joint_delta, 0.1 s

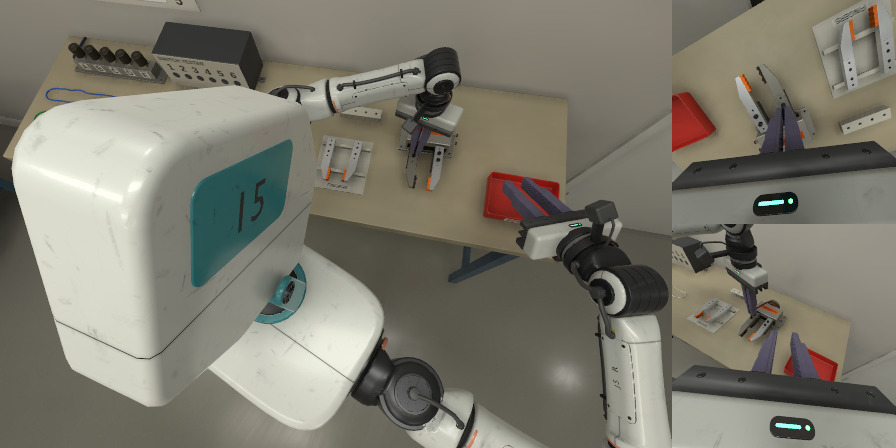R joints 82 90 -62 124 -72 52 -7, 471 -257 243, 61 55 -57, 67 -74 0, 26. L joints 88 -4 -72 54 77 -103 60, 539 -31 96, 0 0 -100, -8 100 0, 4. Torso joints 353. Base. Camera 95 -133 846, 21 21 -95, 54 -84 -7

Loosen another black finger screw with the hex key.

L487504521512478487771496 B500500500
